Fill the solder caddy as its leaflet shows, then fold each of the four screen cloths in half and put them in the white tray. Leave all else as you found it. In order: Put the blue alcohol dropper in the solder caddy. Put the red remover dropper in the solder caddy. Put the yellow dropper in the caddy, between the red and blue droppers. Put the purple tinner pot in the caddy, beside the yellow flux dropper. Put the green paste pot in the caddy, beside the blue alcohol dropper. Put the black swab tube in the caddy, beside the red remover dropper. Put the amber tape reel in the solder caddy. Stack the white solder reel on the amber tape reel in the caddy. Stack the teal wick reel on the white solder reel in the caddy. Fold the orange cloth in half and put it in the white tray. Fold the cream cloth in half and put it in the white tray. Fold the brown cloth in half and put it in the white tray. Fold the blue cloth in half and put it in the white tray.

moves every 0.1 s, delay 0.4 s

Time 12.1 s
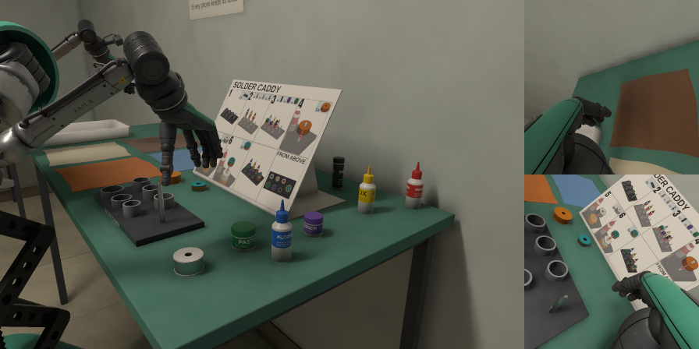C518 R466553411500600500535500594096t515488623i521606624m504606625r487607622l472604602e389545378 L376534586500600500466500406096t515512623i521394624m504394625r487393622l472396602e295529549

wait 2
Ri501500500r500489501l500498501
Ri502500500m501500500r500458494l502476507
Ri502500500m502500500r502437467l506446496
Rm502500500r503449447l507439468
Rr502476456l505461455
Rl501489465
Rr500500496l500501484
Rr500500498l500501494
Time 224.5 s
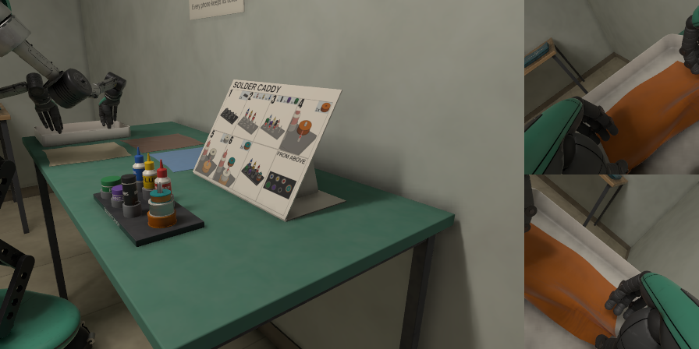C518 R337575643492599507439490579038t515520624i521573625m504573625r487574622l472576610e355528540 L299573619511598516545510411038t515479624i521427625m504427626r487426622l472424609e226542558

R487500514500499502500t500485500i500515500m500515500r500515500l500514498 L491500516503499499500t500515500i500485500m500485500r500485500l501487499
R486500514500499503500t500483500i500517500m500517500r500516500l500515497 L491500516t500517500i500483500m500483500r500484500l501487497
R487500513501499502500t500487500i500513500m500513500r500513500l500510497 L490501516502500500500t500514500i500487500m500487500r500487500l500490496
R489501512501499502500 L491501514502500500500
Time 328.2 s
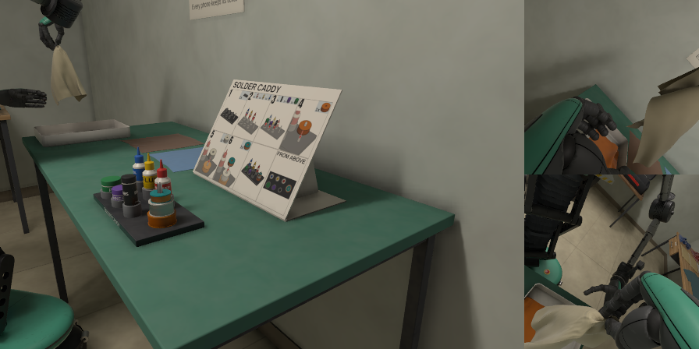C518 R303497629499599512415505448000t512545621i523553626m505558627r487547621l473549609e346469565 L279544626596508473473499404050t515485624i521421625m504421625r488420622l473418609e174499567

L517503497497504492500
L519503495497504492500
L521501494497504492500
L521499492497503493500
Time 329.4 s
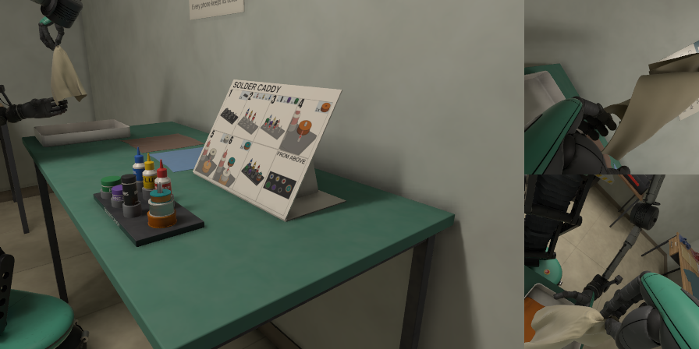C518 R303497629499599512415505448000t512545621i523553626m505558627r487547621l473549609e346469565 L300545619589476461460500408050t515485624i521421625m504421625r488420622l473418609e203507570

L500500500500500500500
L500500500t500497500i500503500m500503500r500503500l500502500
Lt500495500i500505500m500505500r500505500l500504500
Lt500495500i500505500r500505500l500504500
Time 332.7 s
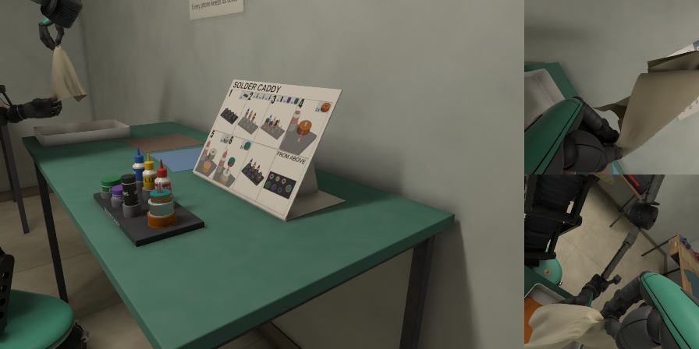C518 R303497629499599512415505448000t512545621i523553626m505558627r487547621l473549609e346469565 L301545619589476461460500408000t515459625i522449626m504455624r488453622l473451610e203507569

hold
hold
R502500499500501500500 L500498500501500501500
R504500499500502500500 L499497500501499502500
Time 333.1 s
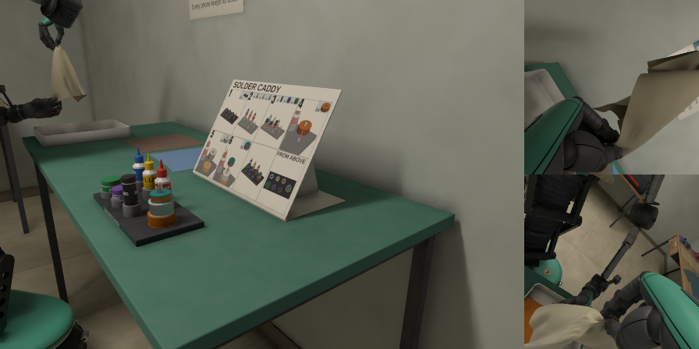C518 R303497629499599512415505448000t512545621i523553626m505558627r487547621l473549609e346469565 L301545619589476461460500408000t515459625i522449626m504455624r488453622l473451610e203507569

R509500499500504501500 L497495501502498503500
R513500498499506501500 L495494502504498505500
R518501497499508501500 L495490503505497507500
R521502496499509501500 L494488503506496508500
R524502496498511502500e519502487 L493487502506496509500
R524502496498511502500 L493486502507495510500
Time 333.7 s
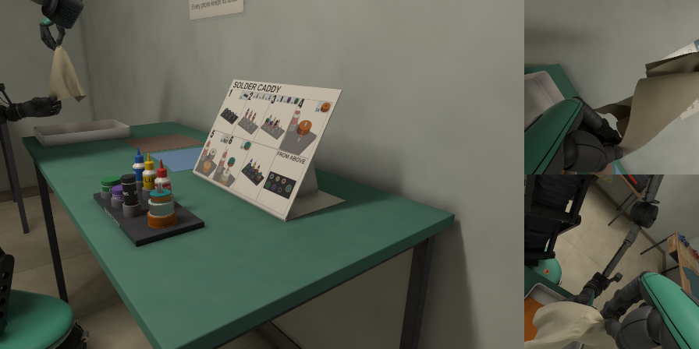C518 R306497629499599511413504451000t512545621i523553626m505558627r487547621l473549609e349470563 L300544619590480462462501408000t515459625i522449626m504455624r488453622l473451610e198506569

R524503496498511502500 L493485503507495510500
R522503496498512502500 L493485503507495510500
R521503497499512502500 L494486503506495510500
R519504497499511502500 L494486503506495510500
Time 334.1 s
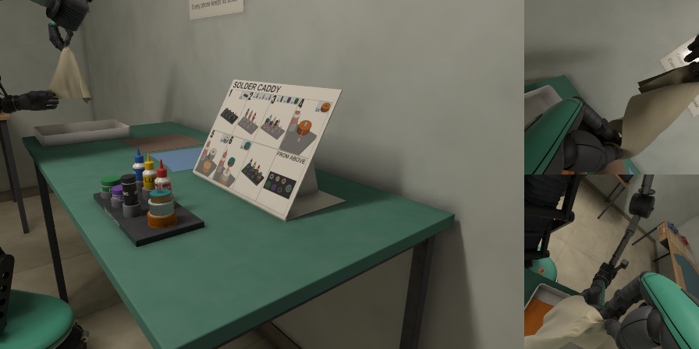C518 R315498627498600509406501465000t512545621i523553626m505558627r487547621l473549609e356471558 L297539621594495466467504406000t515459625i522449626m504455624r488453622l473451610e187504569

R518505497498511502500 L495485503506495510500
R517505497498511502500 L495485503506495510500
R515504497498511502500 L495485503507494510500
R513504498498512502500 L496485503507494510500
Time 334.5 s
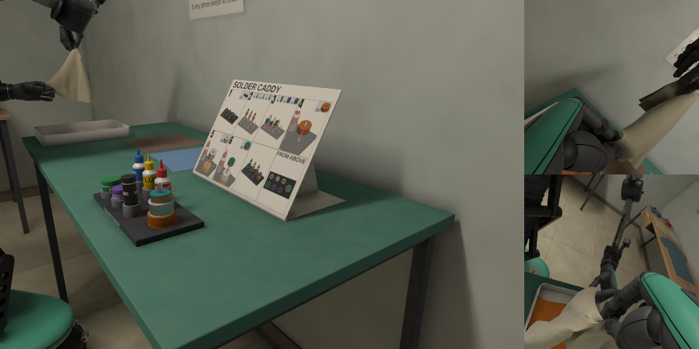C518 R324499626497600508402498481000t511545621i523553626m505558627r487547621l473549609e362473552 L295534622596512474473509404000t515459625i522449626m504455624r488453622l473451610e178501567

R511505498498512502500 L497485503506494511500
R510506498498511501500 L497485503506494510500
R507506499498511502500 L497485503506494510500
R506505500498512502500 L498485503505494510500
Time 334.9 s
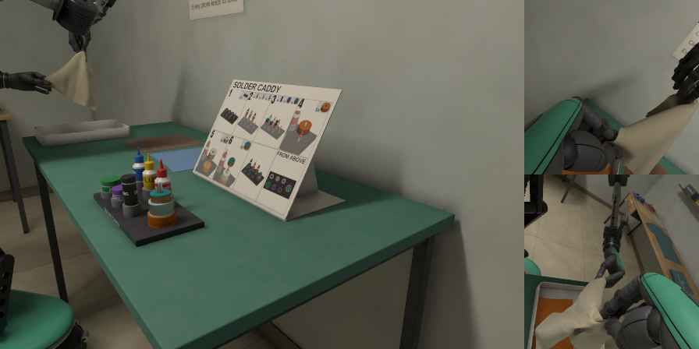C518 R331501624495600505400495498000t511545621i523553626m505558627r487547621l473549609e365475546 L293528624594529484479515403000t515459625i522449626m504455624r488453622l473451610e173500564

R503505500498511502500 L498485503505494510500e499498502
R502506500498511502500 L498485503506494510500
R500507499498512502500 L498485503506494510500
R499506499498512502500 L499485502505493510500
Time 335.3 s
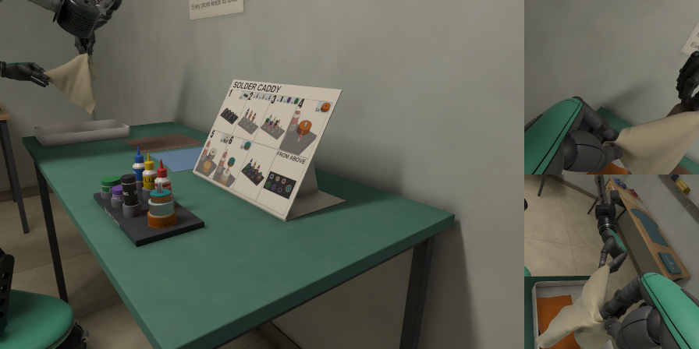C518 R335504624493600503402492516000t511545621i523553626m505559627r487547621l473549609e368477542 L291523626589544496485520403000t515459625i522449626m504455624r488453622l473451610e171501562

R500507500498511502500 L499485502505493510500
R500508500498511503500 L500485503505493510500
R499508500498511503500t508525487 L500485503506493510500
R498508500497511502500 L500485503505493510500
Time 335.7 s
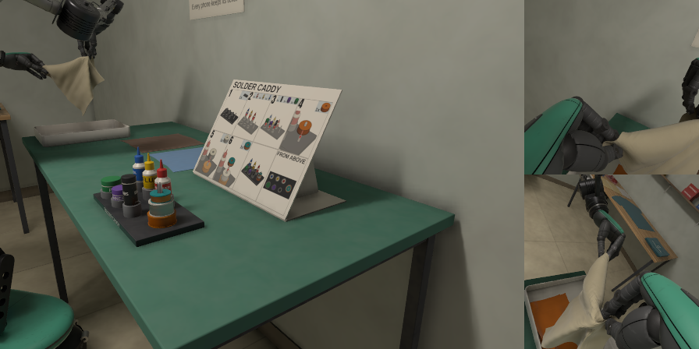C518 R336506624490600501406491533000t511545621i523553626m505559627r487547621l473549609e369480538 L290517628582557508491526404000t515458625i522448626m504455624r488453622l473451610e172500563

R498509500497511502500 L501485503505493510500
R497510500498511502500 L501485503505493510500e514499513
R497510500498511502500 L502486503505493510500
R496510500497511503500 L501486504505493510500
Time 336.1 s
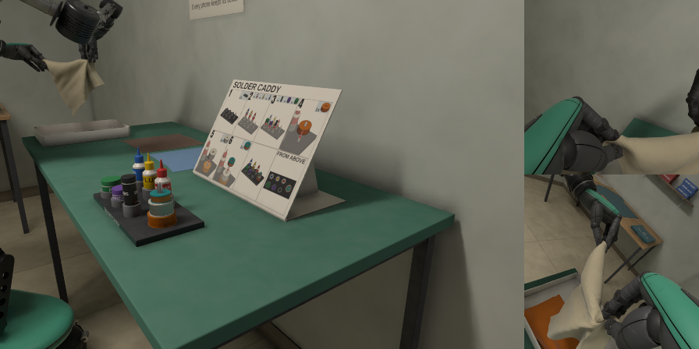C518 R335510624487599500413489548000t511545621i523553626m505559628r487547621l473549609e370482534 L289511629571567521497533406000t515458625i522448626m504455624r488453622l473451610e176501565

R495510500497511503500 L502485503505493510500
R494511500498511503500 L502485503505492510500
R493512500498512502500e502502492 L502486503505492510500
R492511500497512502500 L502486504505492510500
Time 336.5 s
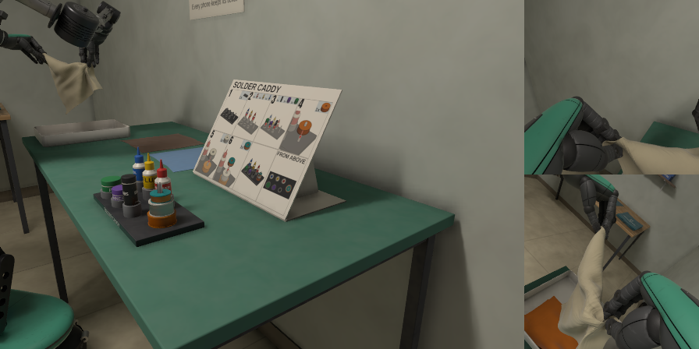C518 R334514624484599498421488560000t511545621i523553626m505559628r487547621l473549609e371484531 L289506631559574532501539408000t515458625i522448626m504456624r488453622l473451610e180501569

R491512500497511502500 L503485504505492510500
R489512501497511503500 L503486503504492510500
R489512501497510503500 L503486504504492509500
R489511500498510502500 L503487504504493509500
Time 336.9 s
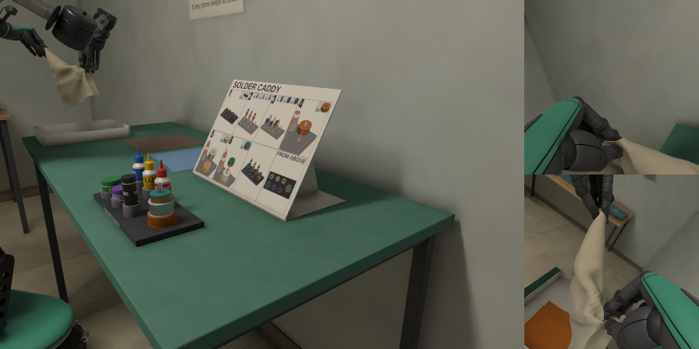C518 R331519624480598497435489575000t511545621i523553626m505559628r487547621l473549609e371486527 L289499633542579544505547412000t515458625i522448626m504456624r488453622l473451610e191501575

R490509500498508502500 L503489503504494508500
R491507500499506502500 L502492502503495506500
R494505501499504501500 L501495501502497504500
R496503500499503500500 L500496501501498502500
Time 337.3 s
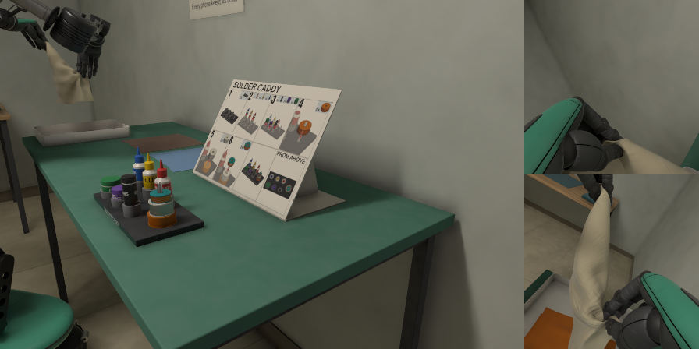C518 R327524624475597496448490585000t510545621i523552626m505559628r487547621l473549609e370489525 L290493635525581554509553416000t515458625i522448626m504456624r488453622l473451610e201499579

hold
hold
R500500500
hold
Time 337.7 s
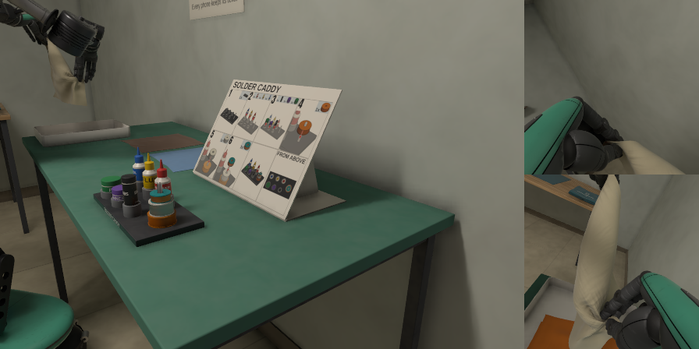C518 R323527624473596496455491589000t510545621i523552626m505559628r487547621l473549609e369490525 L290490636515580558509557418000t515458625i522448626m504456624r488453622l473451610e206497581

hold
hold
hold
hold
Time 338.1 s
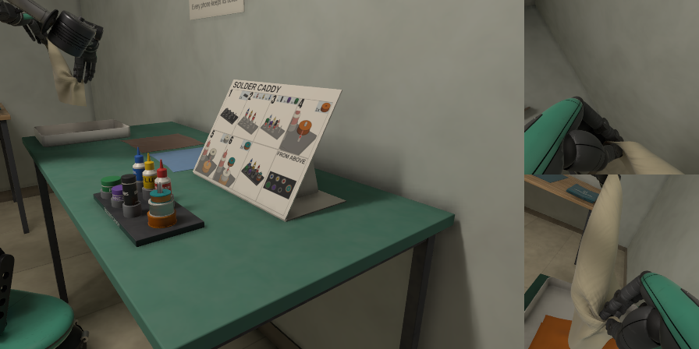C518 R323527624473596496456491589000t510545621i523552626m505559628r487547621l473549609e369490525 L290490636514580558510557418000t515458625i522448626m504456624r488453622l473451610e206497581

hold
hold
hold
hold
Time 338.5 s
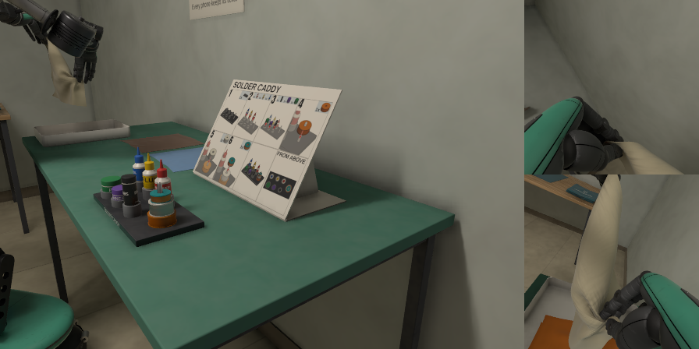C518 R323527624473596496456491589000t510545621i523552626m505559628r487547621l473549609e369490525 L290490636515580558510557418000t515458625i522448626m504456624r488453622l473451610e206497581

hold
hold
hold
hold
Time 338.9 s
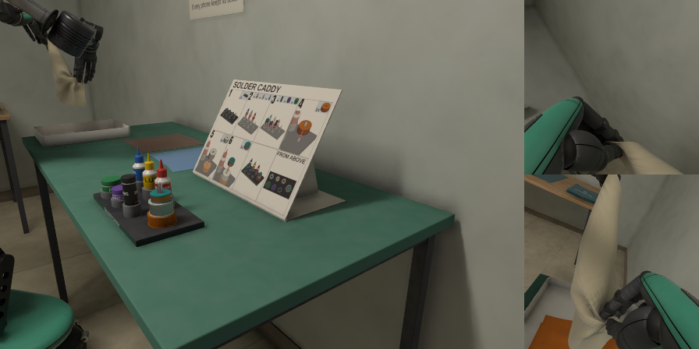C518 R323527624473596496456491589000t510545621i523552626m505559628r487547621l473549609e369490525 L290490636515580558510557418000t515458625i522448626m504456624r488453622l473451610e206497581

hold
hold
hold
hold
hold
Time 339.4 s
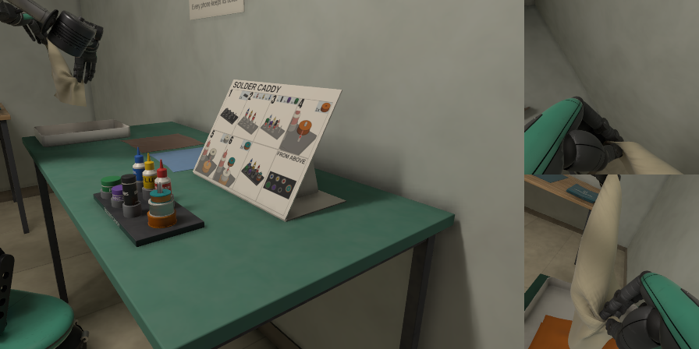C518 R323527624473596496456491589000t510545621i523552626m505559628r487547621l473549609e369490525 L290490636515580558510557418000t515458625i522448626m504456624r488453622l473451610e206497581

hold
hold
hold
hold
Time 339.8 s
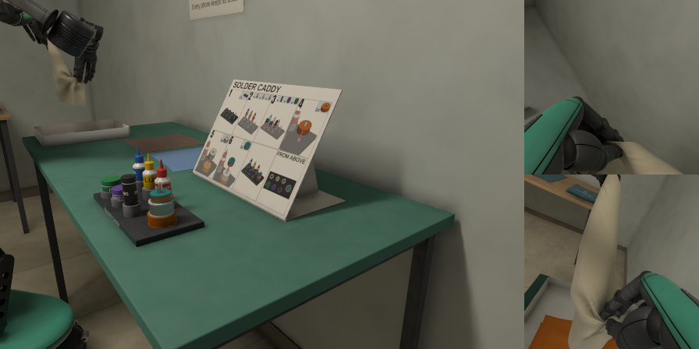C518 R323527624473596496456491589000t510545621i523552626m505559628r487547621l473549609e369490525 L290490636515580558510557418000t515458625i522448626m504456624r488453622l473451610e206497581

hold
hold
hold
hold
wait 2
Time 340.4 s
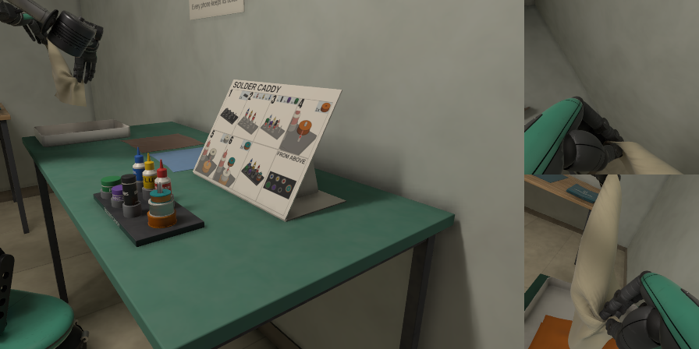C518 R323527624473596496456491589000t510545621i523552626m505559628r487547621l473549609e369490525 L290490636515580558510557418000t515458625i522448626m504456624r488453622l473451610e206497581

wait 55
Rt508523488i496482492m499485493r500501500l499501500
Rt506508496i498495497m499496496r499509501l497509502
Rt505483503i500515500m499511499r499520502l497523502
Rt505469504i500528501m500516499r499529501l501530500
Rt505466503i499524500m500515498r500521500l502522498
Rt501481501i498515499m500513499r501510499
Rt500494500m500507499r501506499l501504499
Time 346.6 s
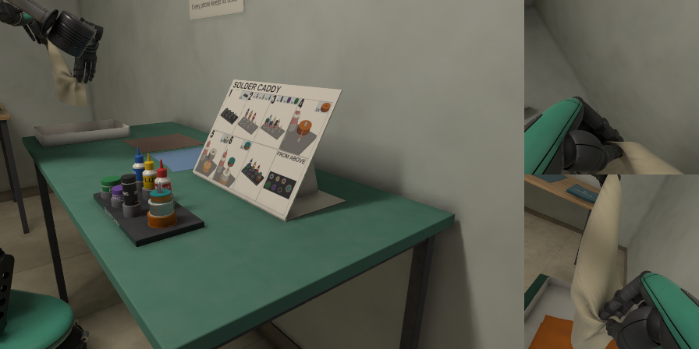C518 R323527624473596496456491589000t511544621i523554625m504561626r487556622l470559611e369490525 L290490636515580558510557418000t515458625i522448626m504456624r488453622l473451610e206497581

hold
hold
Rt500501500
hold
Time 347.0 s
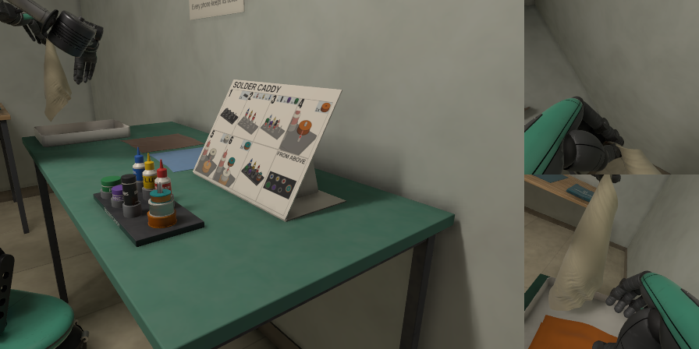C518 R323527624473596496456491589050t515513624i521579625m504578625r487576622l472580610e369490525 L290490636515580558510557418000t515458625i522448626m504456624r488453622l473451610e206497581

hold
hold
R502500499499501501500
R505501499498502503500
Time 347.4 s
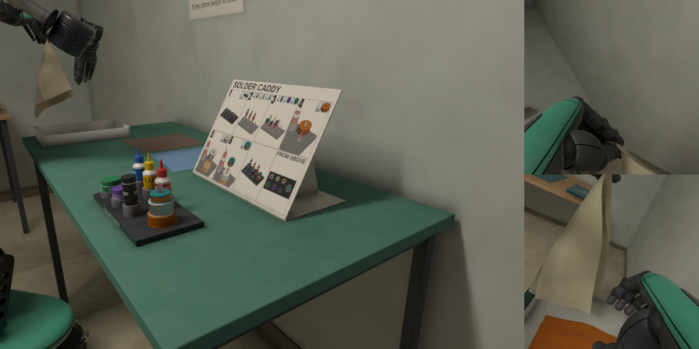C518 R323527624473596496456491589051t515514625i521580625m504580625r487580622l472582609e369490525 L290490636515580558510557418000t515458625i522448626m504456624r488453622l473451610e206497581

R508503498497503505500
R511504497497504506500
R514505496496505509500
R515507496495506511500
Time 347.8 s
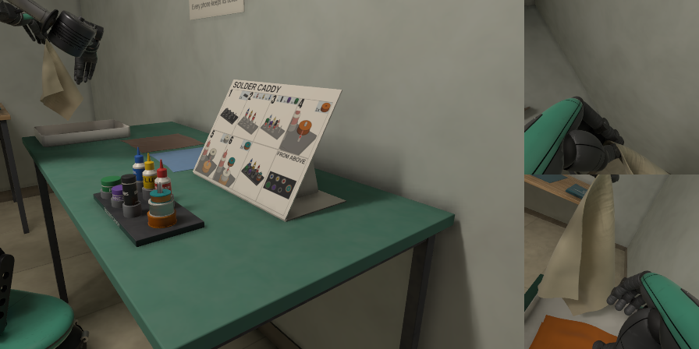C518 R324528624471596495458492590050t515514625i521580625m504580625r487580622l472582609e369490524 L290490636515580558510557418000t515458625i522448626m504456624r488453622l473451610e206497581

R513508497494507512500
R510508498494508513500
R508509498495508514500
R507510498496508514500
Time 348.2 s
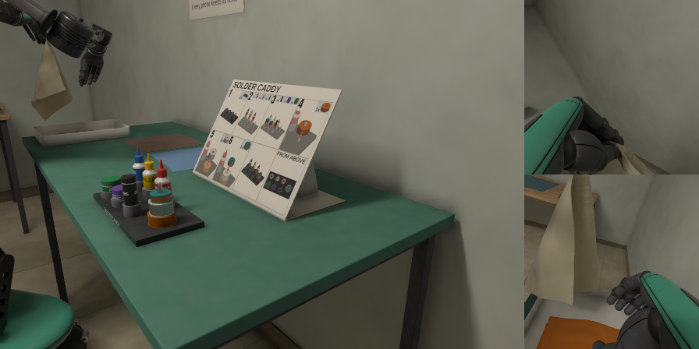C518 R329530622459591492465492593050t515514625i521580625m504580625r487580622l472582609e370491521 L290490636515580558510557418000t515458625i522448626m504456624r488453622l473451610e206497581

R506510498496508513500
R506510498496508513500
R505509498497508514500
R504510498498508514500
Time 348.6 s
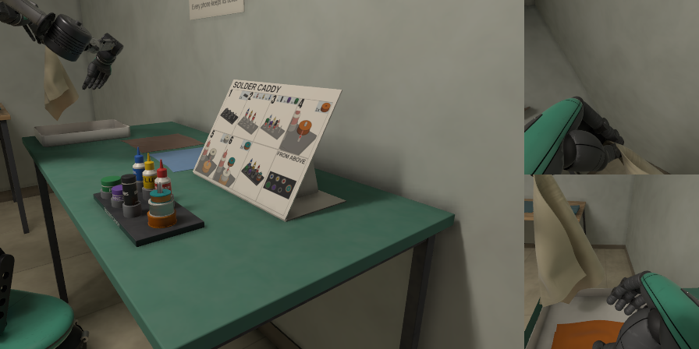C518 R332533621443582492477493597050t515514625i521580625m504580625r487580622l472582609e369493520 L290490636515580558510557418000t515458625i522448626m504456624r488453622l473451610e206497581

R504511498498508514500
R504511498498509514500
R504510498499509514500
R502510498499509514500
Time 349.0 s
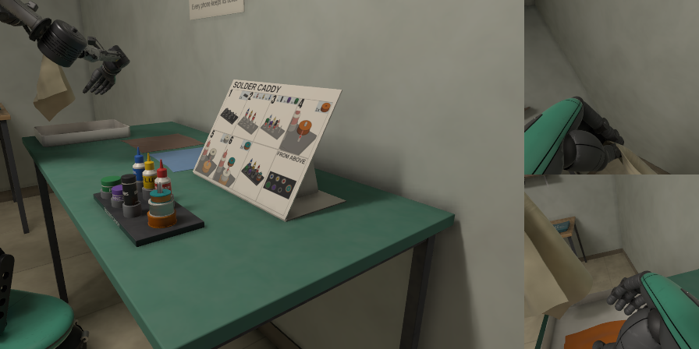C518 R334537621427568496490494599050t515514625i521580625m504580625r487580622l472582609e366497517 L290490636515580558510557418000t515458625i522448626m504456624r488453622l473451610e206497581

R502511499499509513500
R502511499500508513500
R501510499500508513500
R500510498500508512500
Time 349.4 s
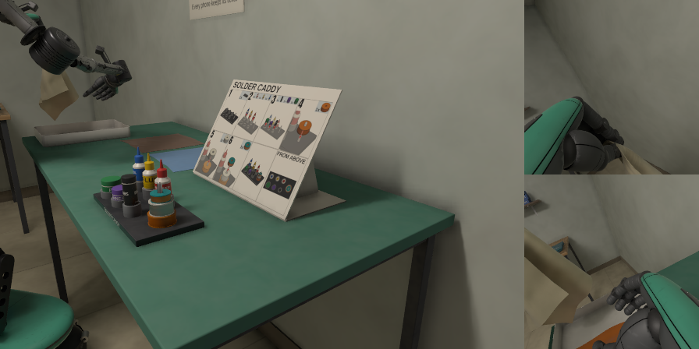C518 R335541620413549507506496600050t515514625i521580625m504580625r487580622l472582609e360503513 L290490636515580558510557418000t515458625i522448626m504456624r488453622l473451610e206497581

R500508499500507510500
R500506499500505507500
R500504500500503505500
R500502500500502503500
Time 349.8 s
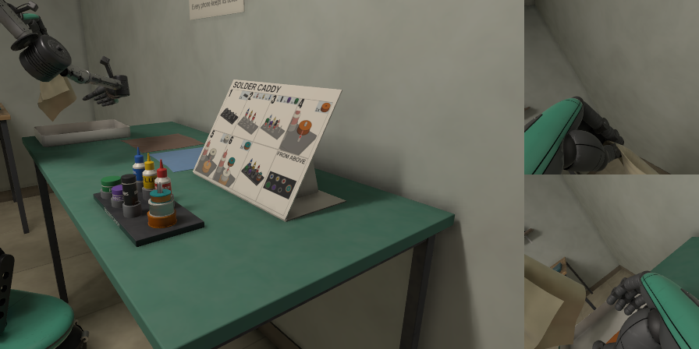C518 R335545620407534517517498599050t515514625i521580625m504580625r487580622l472582609e356506512 L290490636515580558510557418000t515458625i522448626m504456624r488453622l473451610e206497581

R500500500
hold
hold
hold
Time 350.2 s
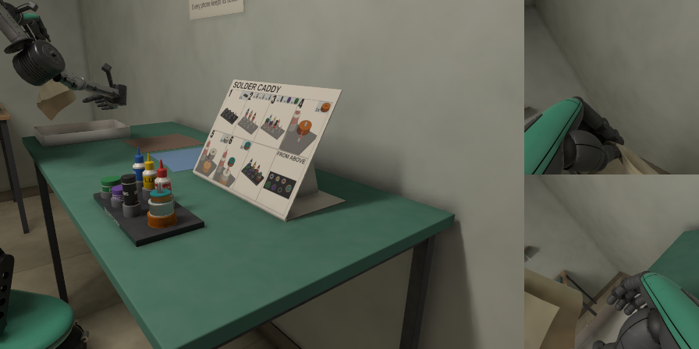C518 R335547620406524523524500597050t515514625i521580625m504580625r487580622l472582609e351509511 L290490636515580558510557418000t515458625i522448626m504456624r488453622l473451610e206497581

hold
hold
hold
hold
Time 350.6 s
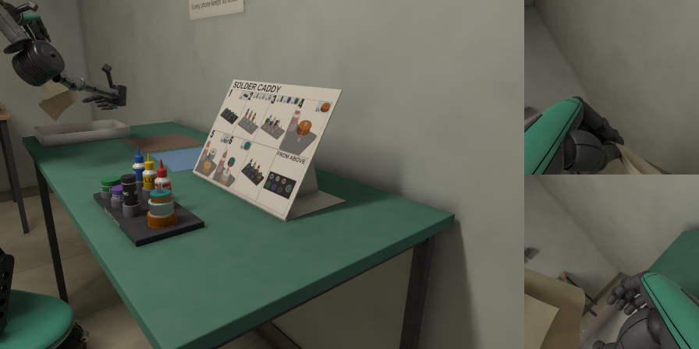C518 R335547620406524523524500597050t515514625i521580625m504580625r487580622l472582609e351509510 L290490636515580558510557418000t515458625i522448626m504456624r488453622l473451610e206497581

hold
hold
hold
hold
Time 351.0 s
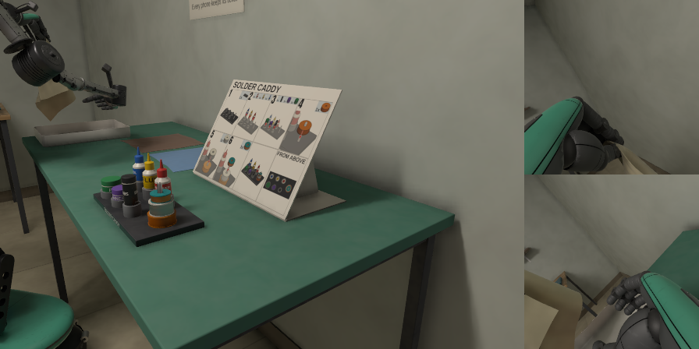C518 R335547620406524523524500597050t515514625i521580625m504580625r487580622l472582609e351509511 L290490636515580558510557418000t515458625i522448626m504456624r488453622l473451610e206497581

hold
hold
hold
hold
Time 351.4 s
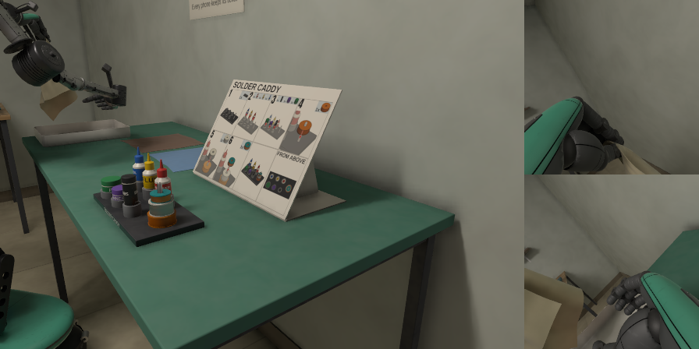C518 R335547620406524523524500597050t515514625i521580625m504580625r487580622l472582609e351509511 L290490636515580558510557418000t515458625i522448626m504456624r488453622l473451610e206497581

hold
hold
hold
hold
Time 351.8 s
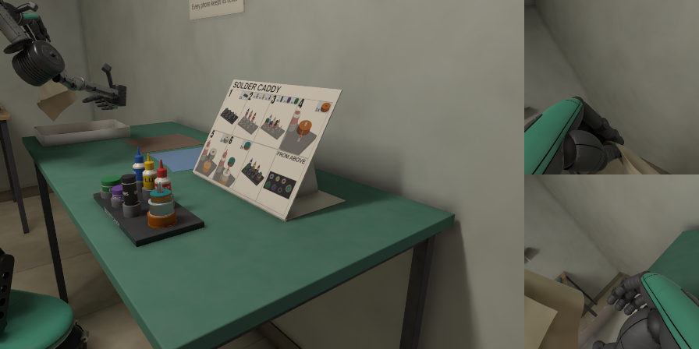C518 R335547620406524523524500597050t515514625i521580625m504580625r487580622l472582609e351509511 L290490636515580558510557418000t515458625i522448626m504456624r488453622l473451610e206497581

hold
hold
hold
hold
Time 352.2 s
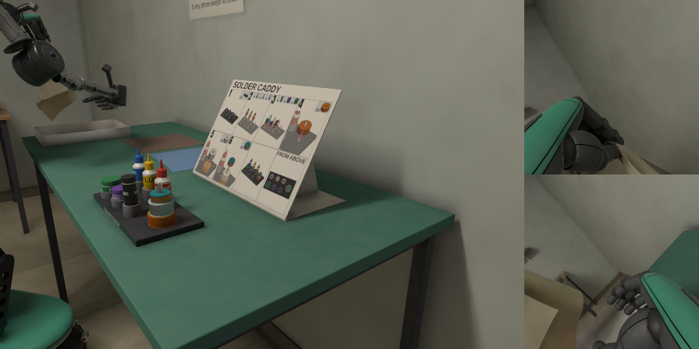C518 R335547620406524523524500597050t515514625i521580625m504580625r487580622l472582609e351509511 L290490636515580558510557418000t515458625i522448626m504456624r488453622l473451610e206497581

hold
hold
hold
hold
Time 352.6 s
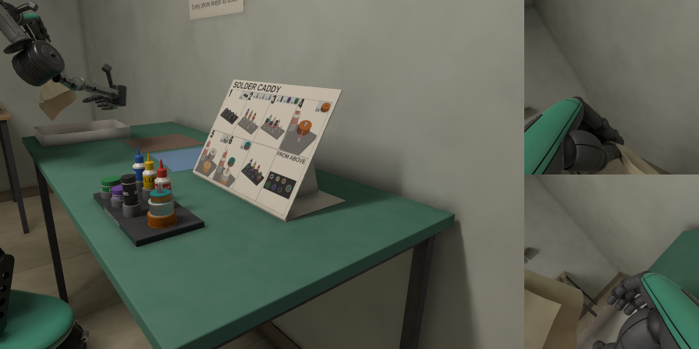C518 R335547620406524523524500597050t515514625i521580625m504580625r487580622l472582609e351509511 L290490636515580558510557418000t515458625i522448626m504456624r488453622l473451610e206497581

hold
hold
hold
hold
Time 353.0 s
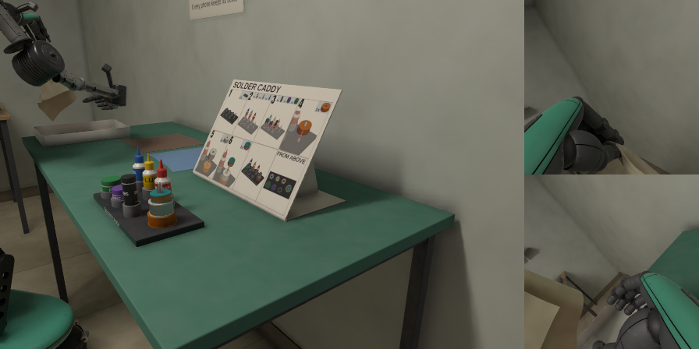C518 R335547620406524523524500597050t515514625i521580625m504580625r487580622l472582609e351509511 L290490636515580558510557418000t515458625i522448626m504456624r488453622l473451610e206497581

hold
hold
hold
hold
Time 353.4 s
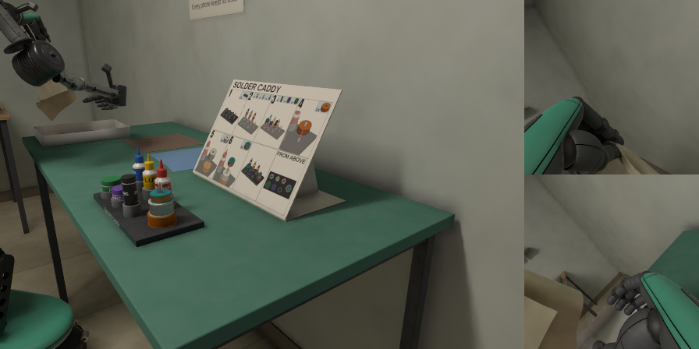C518 R335547620406524523524500597050t515514625i521580625m504580625r487580622l472582609e351509511 L290490636515580558510557418000t515458625i522448626m504456624r488453622l473451610e206497581

hold
hold
hold
hold
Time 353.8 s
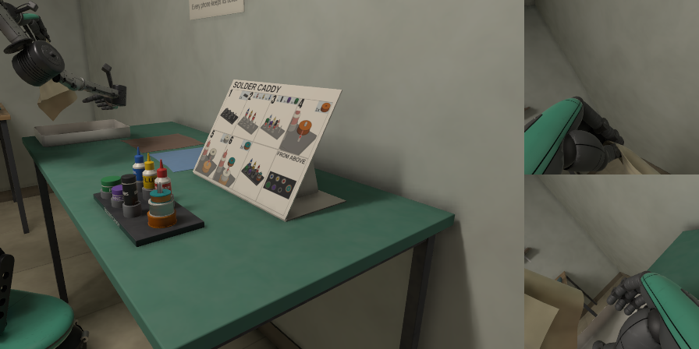C518 R335547620406524523524500597050t515514625i521580625m504580625r487580622l472582609e351509511 L290490636515580558510557418000t515458625i522448626m504456624r488453622l473451610e206497581

hold
hold
hold
hold
hold
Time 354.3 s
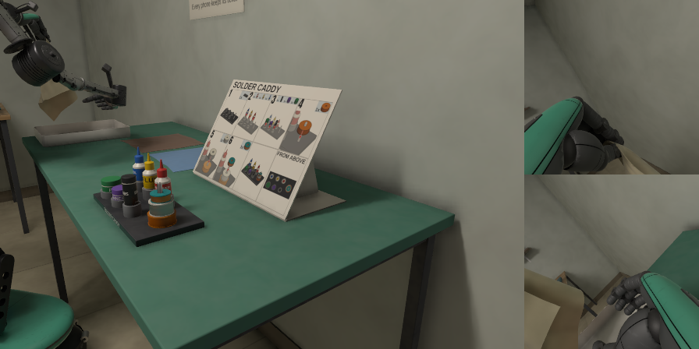C518 R335547620406524523524500597050t515514625i521580625m504580625r487580622l472582609e351509511 L290490636515580558510557418000t515458625i522448626m504456624r488453622l473451610e206497581

hold
hold
hold
R499499500t500504500i500496500m500496500r500496500l500497500
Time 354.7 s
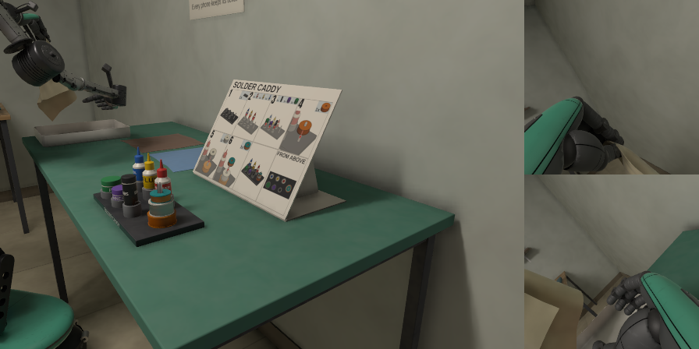C518 R335547620406524523524500597050t515514625i521580625m504580625r487580622l472582609e351509511 L290490636515580558510557418000t515458625i522448626m504456624r488453622l473451610e206497581

R499499500500499500500t500505500i500495500m500495500r500495500l500496500 L500500500500501500500
R498498500t500505500i500495500r500495500 L501500500500503500500
R497496501500499500500t500504500i500495500m500496500r500496500l500496500 L501499500500504500500e493497503
R496495500500498500500t500508499m500498500 L500499499501505500500
R495494501500498500500t500501500i500499500l500499500 L500499499501506500500
R495494501500498500500t500507499i500496500m500498500l500499500 L501500500500507500500
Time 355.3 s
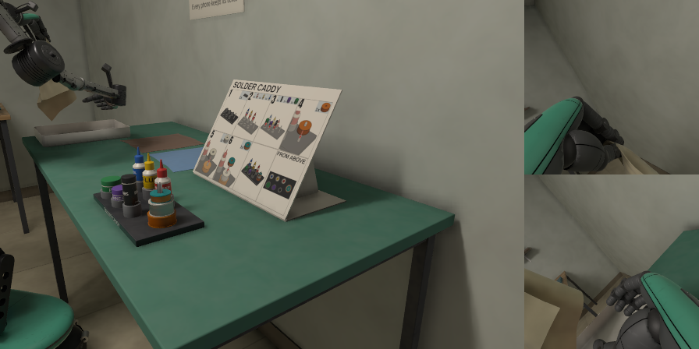C518 R335546620406524523523500597043t515518625i521576625m504576625r487576622l472579609e352509511 L290490636515580558509557418000t515458625i522448626m504456624r488453622l473451610e205497581

R495493501500498500500t500498500i500500501m500499500 L500500501500507500500
R495493500500497500500i500501500 L501500500500507500500
R494493500500497500500i500502500e505496501 L501499499500507500500
R494494501500497500500 L501499499500508500500
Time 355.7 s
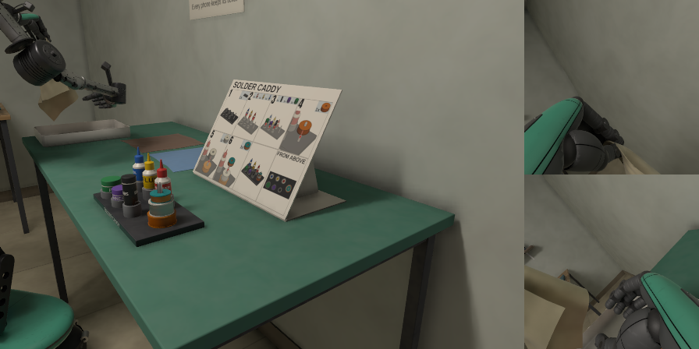C518 R333544620405524520521500598035t515523624i521572625m504573625r487573622l472576609e352509511 L291490636520580557502558418000t515458625i522448626m504456624r488453622l473451610e201496581

R495493501500498500500 L500500500500508500500
R494494501500498500500 L500500500500507500500
R494494501500498500500 L501500500500507500500
R494493501500497500500 L501499500500508500500
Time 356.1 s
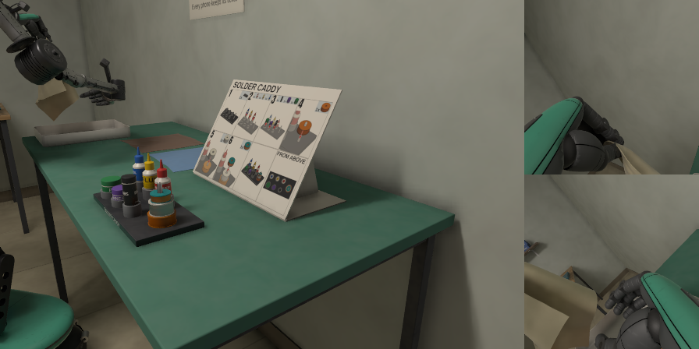C518 R331542620404524517517500599035t515522624i521572625m504572625r487573622l472575609e354508512 L291490636525580554493558419000t515458625i522448626m504456624r488453622l473451610e196496581

R495493500500497500500 L501499500500508500500
R495493501500498500500 L501499500500507499500
R495493501500498500500 L501500500500507500500
R495493501500497500500 L501500500500508500500
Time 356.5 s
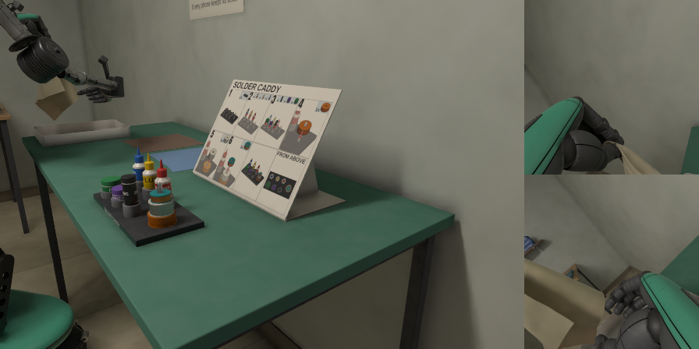C518 R328539621404524514514500599036t515522624i521572625m504572625r487573622l472575609e354507512 L292490636531580551484557420000t515458625i522448626m504456624r488453622l473451610e192495581

R494493501500497499500 L501499500500508500500
R494494501500498499500 L500500500500507500500
R495494500500498500500 L500499500500506500500
R497495500 L500499500500505499500
